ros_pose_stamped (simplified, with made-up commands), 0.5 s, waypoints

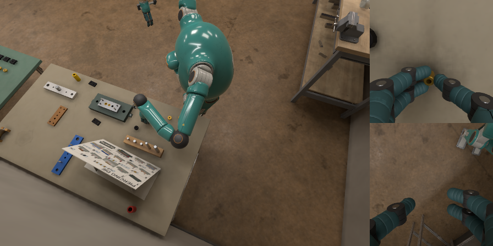R 290 -368 1069, 0 0 -100, -34 94 0, 40, tips 0 -29 145, 12 28 146, -12 28 146. L 358 281 876, 0 0 -100, -56 -83 0, 4, tips 0 11 146, 12 -8 146, -12 -11 147. Base. Camera 170 826 1983, -3 -40 -92, -99 13 -2
right_pose: {position: {x: 0.2901, y: -0.3678, z: 1.0689}, orientation: {x: 0.173, y: -0.985, z: 0.000, w: 0.000}}
right_gripper: {position: 0.0402}
right_thumb: {thumb_x: 0.0000, thumb_y: -0.0294, thumb_z: 0.1451}
right_index: {index_x: 0.0115, index_y: 0.0280, index_z: 0.1465}
right_middle: {middle_x: -0.0115, middle_y: 0.0279, middle_z: 0.1465}
left_pose: {position: {x: 0.3582, y: 0.2807, z: 0.8765}, orientation: {x: 0.956, y: -0.293, z: 0.000, w: 0.001}}
left_gripper: {position: 0.0038}
left_thumb: {thumb_x: 0.0000, thumb_y: 0.0112, thumb_z: 0.1455}
left_index: {index_x: 0.0115, index_y: -0.0085, index_z: 0.1462}
left_middle: {middle_x: -0.0115, middle_y: -0.0108, middle_z: 0.1468}
base: {forward: 0.0000, left: 0.0000, turn_left: 0.000}

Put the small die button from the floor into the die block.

right_pose: {position: {x: 0.2901, y: -0.3679, z: 1.0690}, orientation: {x: 0.173, y: -0.985, z: 0.000, w: 0.000}}
right_gripper: {position: 0.0403}
right_index: {index_x: 0.0115, index_y: 0.0280, index_z: 0.1461}
right_middle: {middle_x: -0.0115, middle_y: 0.0280, middle_z: 0.1461}
left_pose: {position: {x: 0.3890, y: 0.2645, z: 0.9340}, orientation: {x: 0.957, y: -0.289, z: 0.000, w: -0.004}}
left_gripper: {position: 0.0000}
left_thumb: {thumb_x: 0.0000, thumb_y: 0.0068, thumb_z: 0.1441}
left_index: {index_x: 0.0115, index_y: -0.0063, index_z: 0.1454}
left_middle: {middle_x: -0.0115, middle_y: -0.0073, middle_z: 0.1457}
base: {forward: -0.0001, left: 0.0000, turn_left: 0.000}
